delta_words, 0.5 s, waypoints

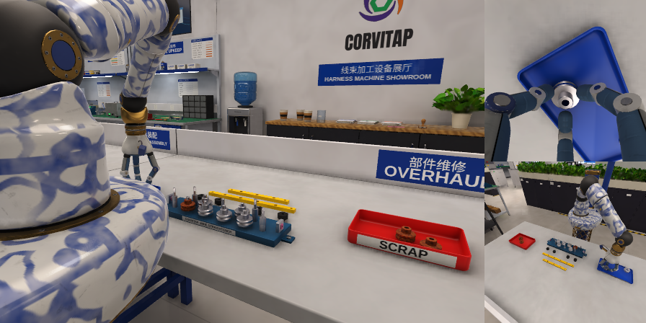R -318 261 857, 0 100 0, -100 0 2, 31, tips 0 -23 147, 20 12 146, -20 12 146. Base. Camera 1111, 0 22 98, 100 0 0

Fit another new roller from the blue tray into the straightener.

R right 0 close 11t500507498i494496499m506496498 B500500500
